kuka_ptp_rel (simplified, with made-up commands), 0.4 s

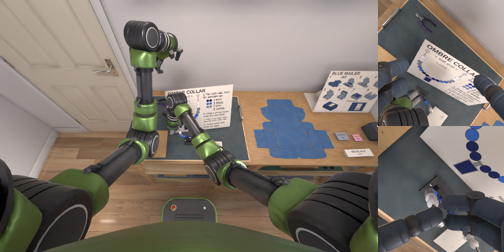R joints -31 26 73 23 -109 69, 542 67 983, 23 -14 -96, 82 -51 27, 0, tips 0 -7 126, 12 9 129, -12 11 130. L joints -11 37 113 20 -97 141, 666 97 1328, 41 7 -91, 56 -81 18, 72, tips 0 45 145, 12 -43 147, -12 -44 146. Torso joints 780. Base. Camera 103 2 1769, 50 0 -87, 1 -100 0

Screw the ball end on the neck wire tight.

R: PTP_REL {A1 0.06, A2 0.14, A3 -0.31, A4 0.00, A5 0.09, A6 -0.10}
R: GRIP(17.4)
R: SET_thumb({thumb_x 0.0, thumb_y -1.6, thumb_z 0.4})
R: SET_middle({middle_x 0.0, middle_y 1.0, middle_z 0.4})
L: PTP_REL {A1 0.03, A2 0.06, A3 -0.26, A4 0.02, A5 0.14, A6 -0.06}
L: GRIP(71.7)
